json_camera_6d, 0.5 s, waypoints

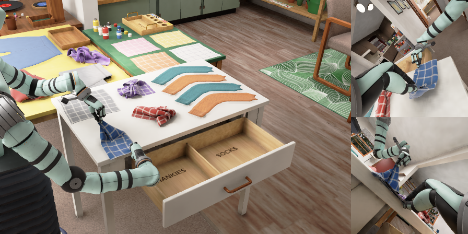R -182 140 1594, -30 7 95, -19 -98 1, 0, tips 10 34 104, 14 42 105, 5 37 59. L -320 16 1614, 15 87 48, -91 -7 40, 0, tips 12 -32 106, 14 -44 106, 6 -38 53. Base. Camera 1853, 2 -84 -55
{"right": {"position": [-0.182, 0.140, 1.594], "rotation": [-0.933, 0.182, -0.310, -0.194, -0.981, 0.008], "gripper": 0.000, "thumb": [0.010, 0.034, 0.104], "index": [0.014, 0.042, 0.105], "middle": [0.005, 0.037, 0.059]}, "left": {"position": [-0.320, 0.016, 1.614], "rotation": [-0.380, 0.496, -0.781, -0.914, -0.069, 0.401], "gripper": 0.000, "thumb": [0.012, -0.032, 0.106], "index": [0.014, -0.044, 0.106], "middle": [0.006, -0.038, 0.053]}, "base": [0.000, 0.000, 0.000]}

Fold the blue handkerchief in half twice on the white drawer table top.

{"right": {"position": [-0.185, 0.128, 1.587], "rotation": [-0.922, 0.197, -0.334, -0.240, -0.966, 0.091], "gripper": 0.000, "thumb": [0.015, 0.052, 0.097], "index": [0.017, 0.025, 0.097], "middle": [0.005, 0.037, 0.055]}, "left": {"position": [-0.319, 0.017, 1.615], "rotation": [-0.380, 0.496, -0.781, -0.914, -0.069, 0.400], "gripper": 0.000, "thumb": [0.014, -0.053, 0.098], "index": [0.017, -0.025, 0.098], "middle": [0.006, -0.038, 0.052]}, "base": [0.000, 0.000, 0.000]}
